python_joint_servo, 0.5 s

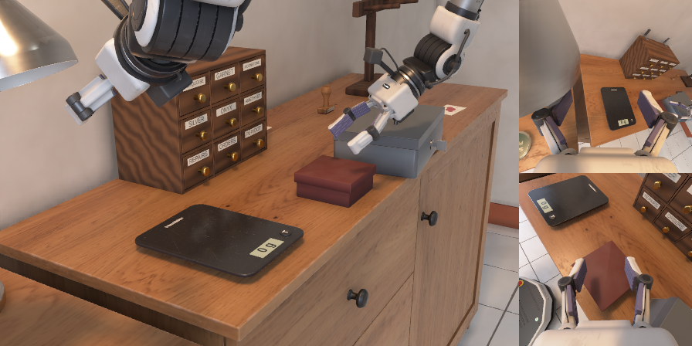R joints 126 25 107 95 -35 9, 619 -253 109, 53 60 -60, 81 -58 13, 60. L joints 151 23 116 124 -27 41, 650 263 308, 80 -42 -44, -24 -89 40, 96. Torso joints 658. Camera 147 761 468, 51 -78 -36, -84 -54 -2
right.servo_j([2.197, 0.442, 1.860, 1.656, -0.616, 0.154])
right.gripper.move(0.060)
left.servo_j([2.637, 0.408, 2.027, 2.161, -0.480, 0.711])
left.gripper.move(0.096)
torso.move(0.658)

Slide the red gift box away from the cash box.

right.servo_j([2.163, 0.258, 1.900, 2.261, -0.519, 0.129])
left.servo_j([2.637, 0.410, 2.027, 2.159, -0.480, 0.712])
